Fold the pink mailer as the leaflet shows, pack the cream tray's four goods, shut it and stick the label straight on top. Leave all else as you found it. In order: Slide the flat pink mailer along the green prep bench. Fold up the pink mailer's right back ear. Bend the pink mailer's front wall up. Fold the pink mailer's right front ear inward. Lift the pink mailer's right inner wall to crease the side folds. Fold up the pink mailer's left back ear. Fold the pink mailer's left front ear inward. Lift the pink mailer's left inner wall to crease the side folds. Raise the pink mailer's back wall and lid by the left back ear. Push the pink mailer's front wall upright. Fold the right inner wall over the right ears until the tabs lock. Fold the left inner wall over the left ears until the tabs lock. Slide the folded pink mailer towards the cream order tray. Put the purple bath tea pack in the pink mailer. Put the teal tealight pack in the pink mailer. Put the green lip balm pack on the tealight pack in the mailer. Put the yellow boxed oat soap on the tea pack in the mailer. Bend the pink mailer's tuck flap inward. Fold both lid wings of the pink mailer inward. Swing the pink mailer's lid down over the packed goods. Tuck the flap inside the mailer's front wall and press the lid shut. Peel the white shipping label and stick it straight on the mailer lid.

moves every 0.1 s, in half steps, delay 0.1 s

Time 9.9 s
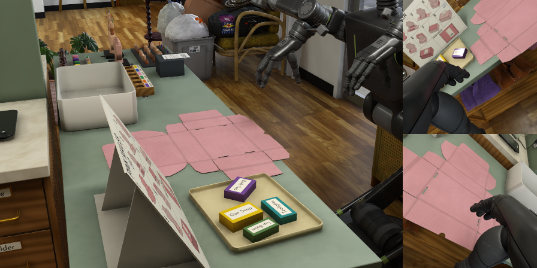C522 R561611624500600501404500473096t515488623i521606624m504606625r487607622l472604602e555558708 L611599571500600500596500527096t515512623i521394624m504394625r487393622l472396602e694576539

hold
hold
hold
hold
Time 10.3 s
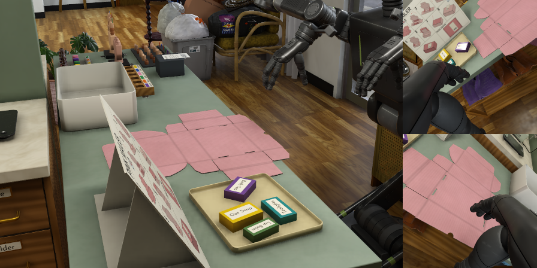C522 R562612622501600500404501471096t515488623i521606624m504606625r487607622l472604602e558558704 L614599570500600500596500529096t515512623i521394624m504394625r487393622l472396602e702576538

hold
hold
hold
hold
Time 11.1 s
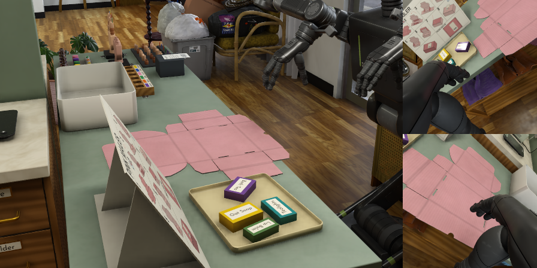C522 R563611621500600500404500471096t515488623i521606624m504606625r487607622l472604602e558558703 L615598569500600500596500529096t515512623i521394624m504394625r487397622l472397603e703576539

R501498501 Li502500500m502500500r502562465l506558491
Lr503547448l507558463
Ll505532455
Ll501507470
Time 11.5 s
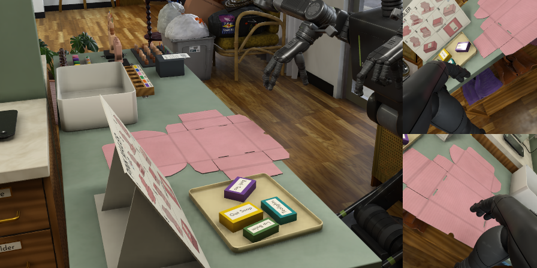C522 R564611621500600500404500471096t515488623i521606624m504606625r487607622l472604602e558558703 L615598569500600500596500529096t515512623i523394624m506394625r490459579l479461582e703576539

Ll500499487
Lr500500495
Ll500500497
Ri501500500m501500500r500484501l500495502 Lr500500498
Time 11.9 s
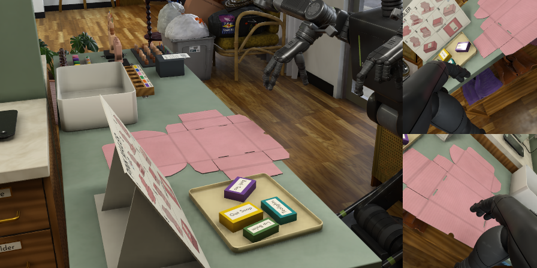C522 R564611621500600500404500471096t515488623i521606624m504606625r487607622l472604602e558558703 L615598569500600500596500529096t515512623i523394624m506394625r490460567l479461560e703576539

Ri502500500r500456492l502471507 Lr500500499
Ri502500500m502500500r502438465l506442491
Rr503453448l507442463
Rr502479458l505468455
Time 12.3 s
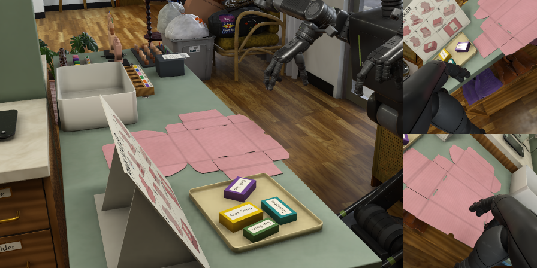C522 R564611621500600500404500471096t515488623i523605624m506606625r488549600l475557603e558558703 L615598569500600500596500529096t515512623i523394624m506394625r490460566l478461560e703576539

Rl501493470
Rl500501487
Rr500500498
Rr500500498l500501497 L497496500
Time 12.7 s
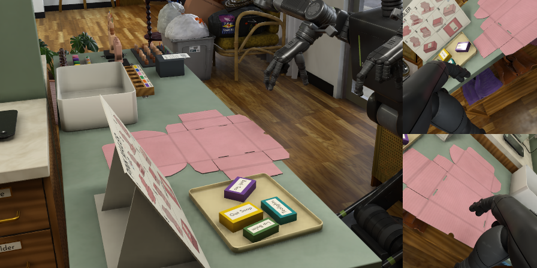C522 R564611621500600500404500471096t515488623i523606624m506606625r490539569l479539561e558558703 L615598569500600500596500529096t515512623i523394624m506394625r490460566l478461560e703576539

Rl500500499 L490494496501500501500
Rr500500498 L479488490503500506500e485514490
L465484481504502507500e471524481
Rr500501499 L449482474506502509500e457528475
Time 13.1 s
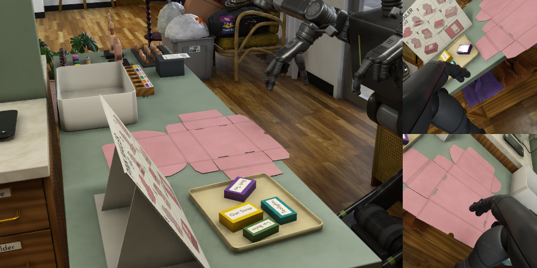C522 R564611621500600500404500471096t515488623i523606624m506606625r490539567l478539560e558558703 L611597566497600502596502528096t515512623i523394624m506394625r490460566l478461560e699578536

Rr500501499 L438482468504502510500e444530474
L428484464505500511500e434536472
L417488458507500510500e421542473
L406494458507500507500e408544475
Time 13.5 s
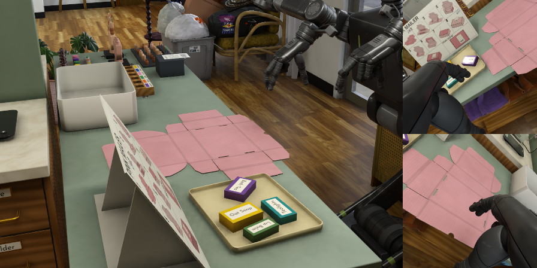C522 R564611621500600500404500471096t515488623i523606624m506606625r490540566l478539560e558558703 L598594560491599506596507528096t515512623i523394624m506394625r490460566l478461560e689584532

L400504460506500506500e401540484
L392512466504500501500e393542490
L389522474e393538498
L388528486500500497500
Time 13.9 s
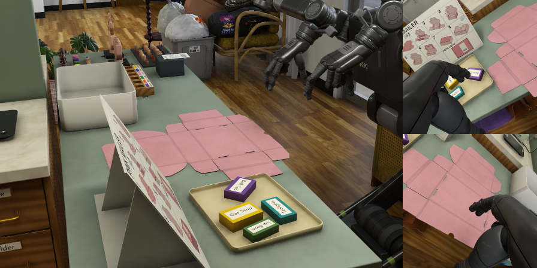C522 R563611621500600500404500471096t515488623i523606624m506606625r490540566l478539560e558558703 L576596551489599511596507528096t515512623i523394624m506394625r490460566l478461560e668593528

L391534494497500494500
L395538504496500490500
L402540514493500490500
L413538523492500491500
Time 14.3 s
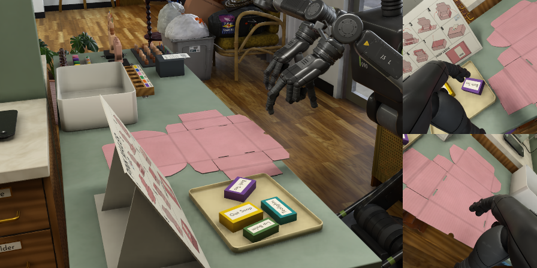C522 R563611621500600500404500471096t515488623i523606624m506606625r490540566l478539560e558558703 L554604550495599510596502527096t515512623i523394624m506394625r490460566l478461560e645599531

L427534526490502490500e419514534
L440528525490502490500e430512534
L452524525492502491500
L464516521493500496500
